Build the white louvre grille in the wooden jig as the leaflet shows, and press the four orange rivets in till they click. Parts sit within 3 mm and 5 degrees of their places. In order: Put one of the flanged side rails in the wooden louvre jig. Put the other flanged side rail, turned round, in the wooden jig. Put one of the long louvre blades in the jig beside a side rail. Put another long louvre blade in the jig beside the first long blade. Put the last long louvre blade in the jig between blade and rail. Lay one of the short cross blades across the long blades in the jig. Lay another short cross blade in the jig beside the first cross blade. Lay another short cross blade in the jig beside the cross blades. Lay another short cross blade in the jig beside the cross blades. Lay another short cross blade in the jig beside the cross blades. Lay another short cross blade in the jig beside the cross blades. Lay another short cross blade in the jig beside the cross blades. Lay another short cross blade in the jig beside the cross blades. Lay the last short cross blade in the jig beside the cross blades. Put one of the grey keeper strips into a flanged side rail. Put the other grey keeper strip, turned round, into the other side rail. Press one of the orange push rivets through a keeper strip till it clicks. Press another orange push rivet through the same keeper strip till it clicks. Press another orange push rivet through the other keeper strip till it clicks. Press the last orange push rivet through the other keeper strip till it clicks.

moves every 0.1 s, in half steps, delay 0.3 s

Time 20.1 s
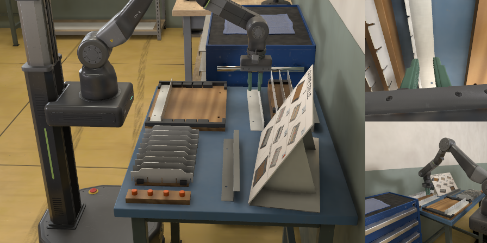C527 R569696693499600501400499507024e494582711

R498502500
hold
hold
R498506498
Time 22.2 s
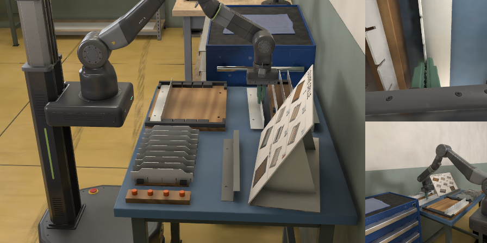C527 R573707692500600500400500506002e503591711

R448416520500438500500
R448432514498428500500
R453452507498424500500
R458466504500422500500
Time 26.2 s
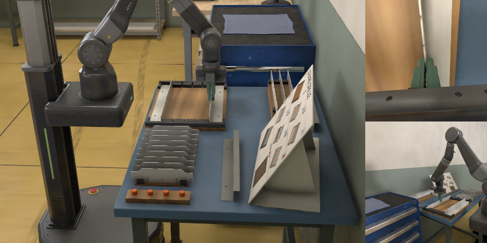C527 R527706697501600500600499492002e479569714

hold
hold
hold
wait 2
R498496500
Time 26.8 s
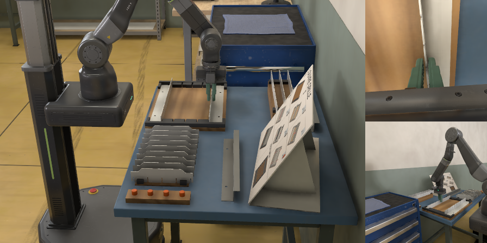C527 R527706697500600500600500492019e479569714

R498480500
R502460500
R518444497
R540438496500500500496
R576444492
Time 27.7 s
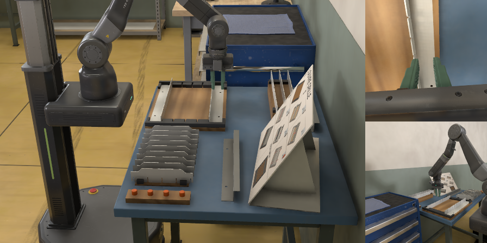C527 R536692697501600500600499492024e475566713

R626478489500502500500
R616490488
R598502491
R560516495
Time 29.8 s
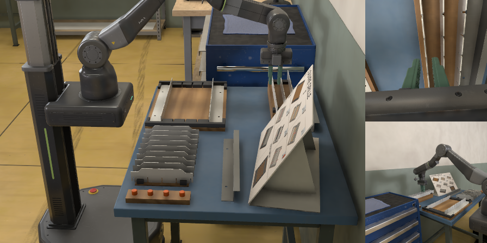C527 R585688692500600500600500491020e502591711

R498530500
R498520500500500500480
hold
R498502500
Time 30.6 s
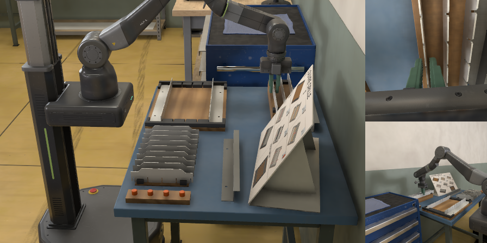C527 R585697692500600500600500491002e505595711

R498488500
R498480500
R498472500
R496466501
R486458500
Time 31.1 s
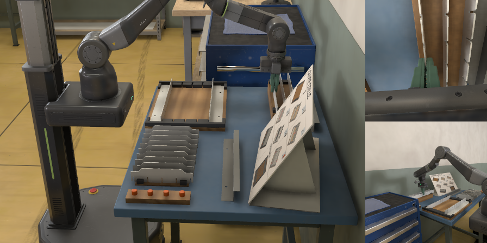C527 R585695692500600500600500491001e505594711

R468452503
R436460506502500500500
R405474511
R384488510
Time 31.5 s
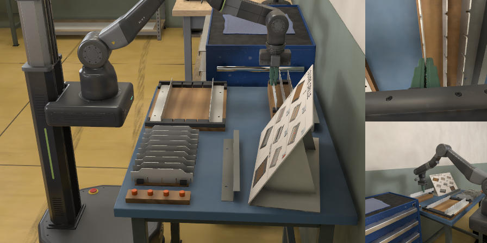C527 R583688692500600500600500491001e502591711

R378494513
R378500513502500500500
R378502513
R376504511
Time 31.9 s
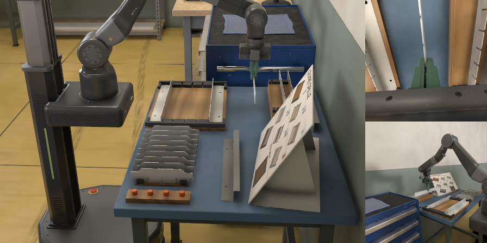C527 R563683694500600501600500491001e489576712

R376506511
R378510511502500502500
R378512513
R378516513
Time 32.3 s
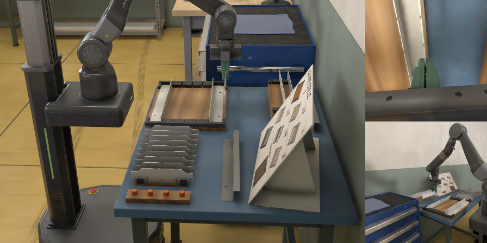C527 R536684696501600502600499491001e472564713

R380518512
R394528510502500500500
R412538509
R446540506
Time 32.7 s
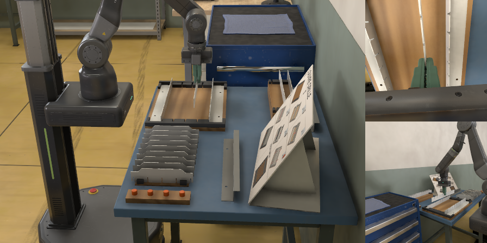C527 R510688699500600503600500491001e457557713

R476532504
R494518501
R498506500
hold
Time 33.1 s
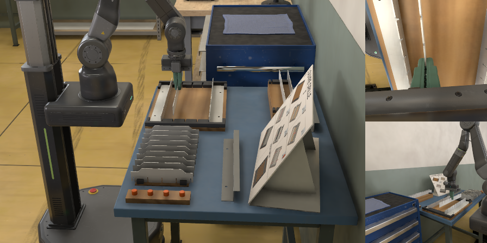C527 R495696700501600503600499491001e452555714

hold
R498508500
R498516502
R500520502
R500518500
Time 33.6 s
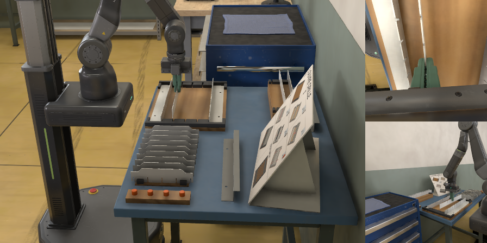C527 R495697700501600503600500491001e455556714

R499510496
R497504494
R497508496498500500500
R498514500496500501500
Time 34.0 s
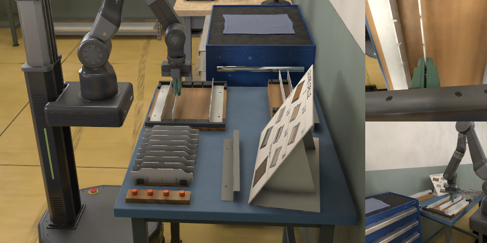C527 R495701700501600503600500491001e460558714

R500518500496500501500
R500518502496500501500
hold
hold
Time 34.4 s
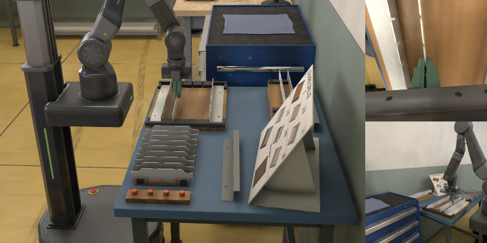C527 R495703700500600502600500492001e462559714

R498500500
hold
R498500500500500500519
hold
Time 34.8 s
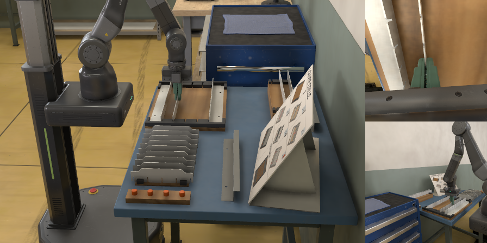C527 R495706700500600500600500492001e465561715

hold
hold
R498498500
R498480500
R502460500
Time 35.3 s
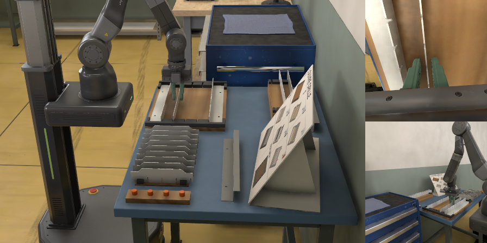C527 R495706700500600500600500492020e465561715

R518444497
R540440496
R576446492
R606458490
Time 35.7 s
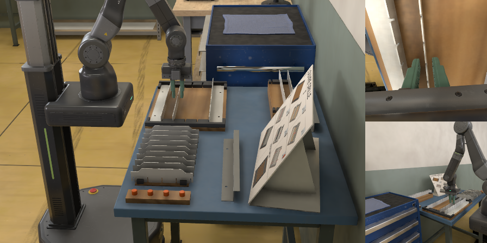C527 R495702700500600500600500492020e460559715

R623470487
R625476487
R626478489
R626478489
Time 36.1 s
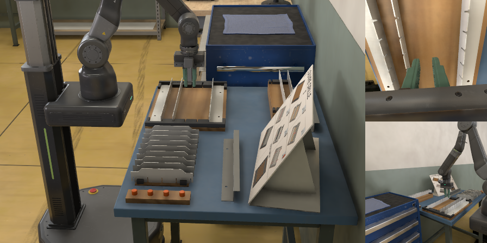C527 R510690699500600500600500492020e457557714

R625480487
R625484487
R625486487
R626488489
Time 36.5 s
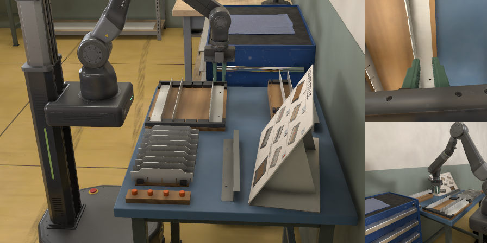C527 R538685697499600500600501492020e472564713

R626490489
R623494487
R612506489
R594518492
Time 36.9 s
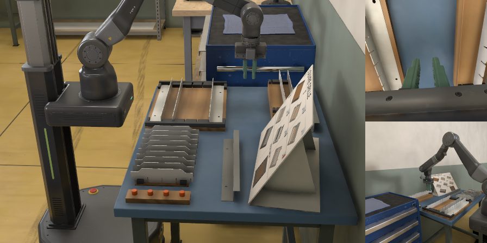C527 R565682694499600500600501491020e488576712

R560528495
R528530496
R506518499
hold
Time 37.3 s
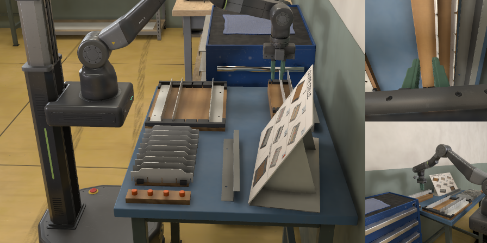C527 R589684692499600500600501491020e504594711

R498498500500500500500
hold
hold
R498506500
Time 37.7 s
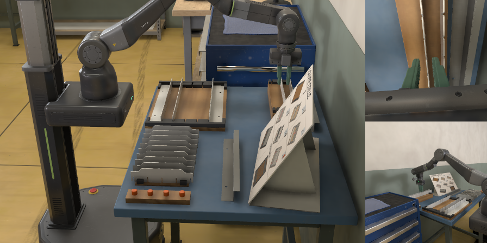C527 R593688692500600500600500491020e508598711

R498514500
R498528500
R498536500
R498530500
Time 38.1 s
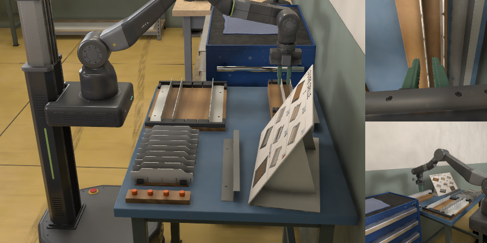C527 R593689692499600500600501491020e508599711

R498518500500500500480
R498508500
hold
hold
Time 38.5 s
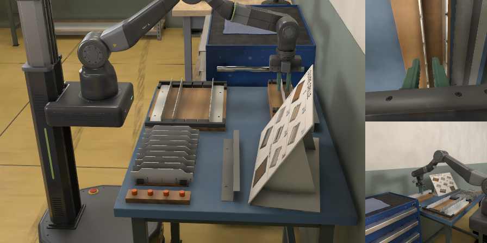C527 R593695692499600500600501491020e510601711

hold
hold
hold
R498490500
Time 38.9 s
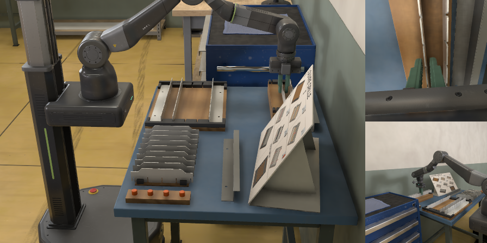C527 R593697692499600500600501491002e510602711

R498480500500500498500
R498470500
R494464499
R482456501
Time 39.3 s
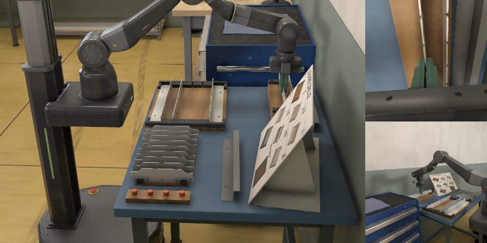C527 R593696692499600500600501491001e510602711

R462450504
R424458508
R390476511502500500500
R371490514
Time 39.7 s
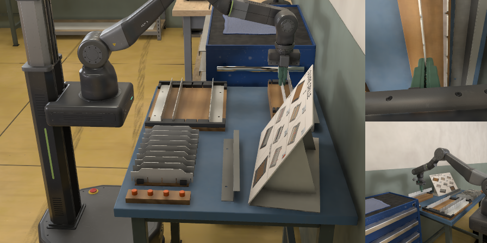C527 R591688692500600500600500491001e507597711

R364498513
R364502513502500502500
R364504513
R364508513
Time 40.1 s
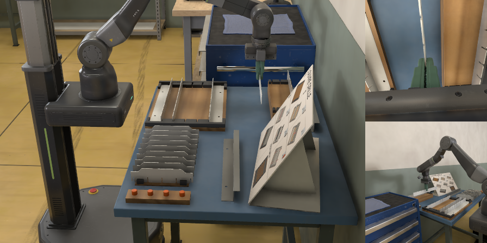C527 R568684694501600501600500491001e492579711

R365512515502500500500
R367514514
R368518512
R378528513
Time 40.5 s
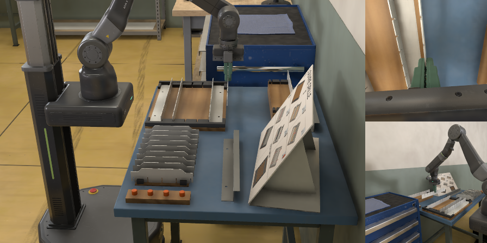C527 R539685696500600502600500491001e474566712

R395538512502500502500
R432542508
R468538503
R490522502
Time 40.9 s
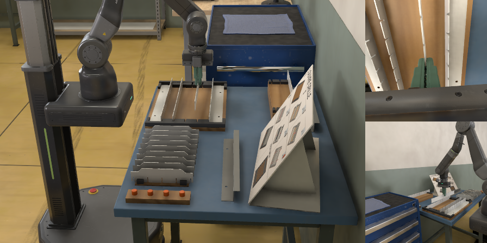C527 R512691699501600503600499491001e459558713

hold
hold
R500506500
R500516502
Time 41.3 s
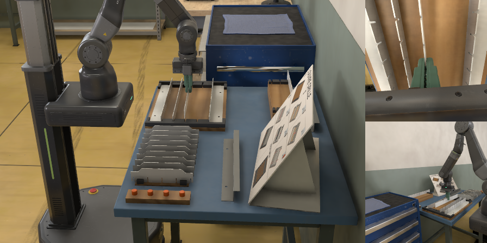C527 R505697699500600504600500491001e461559713

R500520502
R500516500
R497510496
R497506494
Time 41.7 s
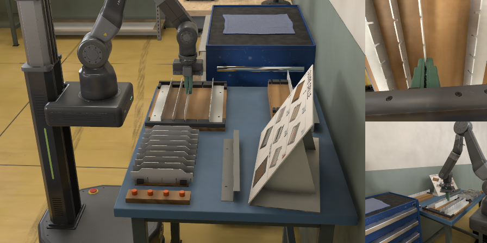C527 R505700700500600504600500491001e463560714

R497508496498500500500
R500514500496500501500
R498518500496500501500
R498516502496500499500
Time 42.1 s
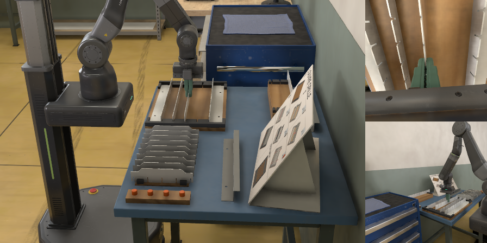C527 R505702699500600504600500491001e466561713

R498510502
hold
R498500500500500500500
hold
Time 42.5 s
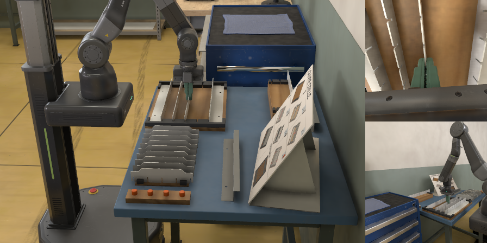C527 R505706699500600500600500491001e469563714

hold
R498500500500500500519
hold
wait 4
R500496500
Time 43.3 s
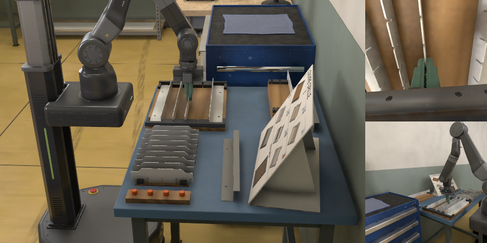C527 R505706699500600500600500492010e470563715

R500480500
R502460500
R516444498
R538440494
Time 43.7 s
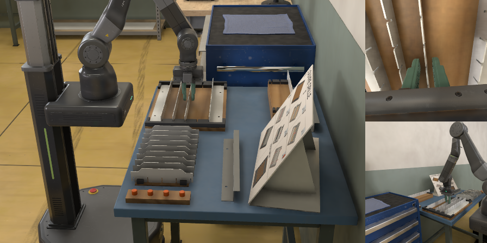C527 R505706699500600500600500492020e470563715

R572448493
R604458490
R620468488
R622474487
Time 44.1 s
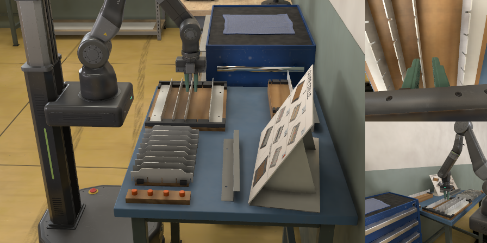C527 R509695699500600500600500492020e461559714

R622478487
R623480487
R623482487
R624484489500500500500
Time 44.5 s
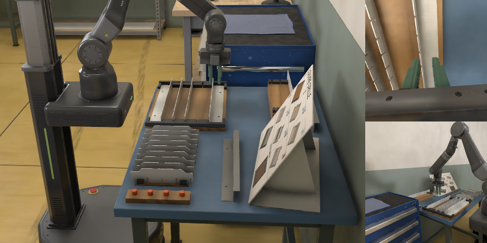C527 R534688697500600500600500492020e470563713

R624486489
R623488487
R623490487
R622494487
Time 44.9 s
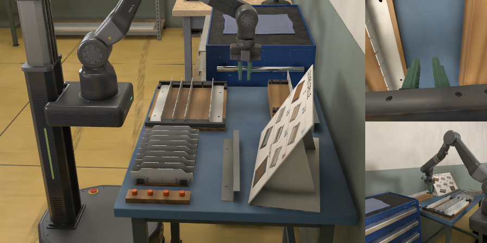C527 R561684695499600500600501492020e486574712

R610506489
R592518492
R558526495
R524530498
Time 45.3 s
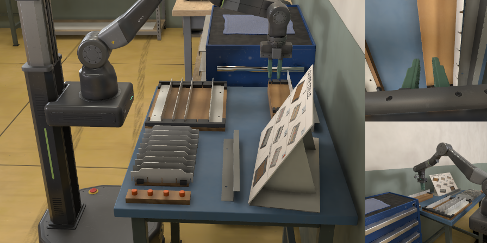C527 R588682692499600500600501492020e503592711

R504518499
R500504500
hold
hold
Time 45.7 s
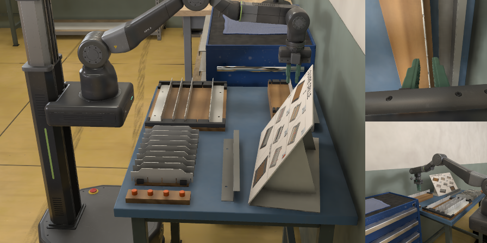C527 R601687691499600500600501492020e513608710

R498506500
R498516500
R498528500
R498534500
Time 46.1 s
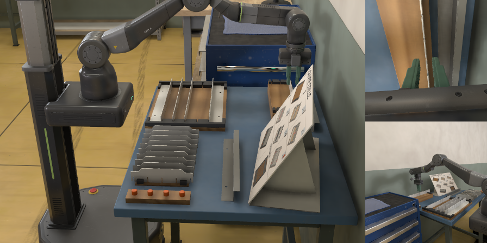C527 R602688691500600500600500492020e513608710

R498530500
R496520501500500500480
hold
hold
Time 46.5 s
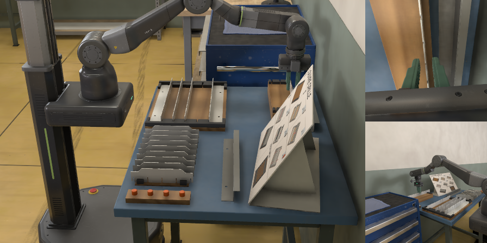C527 R602695691499600500600501492020e514610710

hold
hold
R498490498
R500480498
